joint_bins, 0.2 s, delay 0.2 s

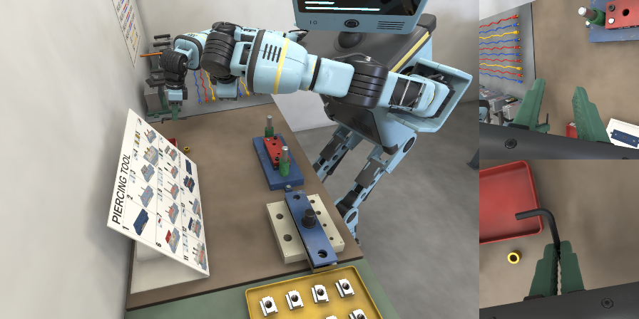R joints 134 46 -98 80 -91 84 -127, 638 -336 104, 20 -5 -98, -33 -94 -2, 6. L joints 147 3 -100 49 -25 94 12, 523 -61 287, -42 -50 -76, 48 59 -65, 33. Torso joints 331. Camera 885 596 681, -36 -66 -66, -85 53 -7

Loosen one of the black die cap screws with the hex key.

131 138 135 166 119 117 122 0 128 128 128 128 128 128 128 76 128
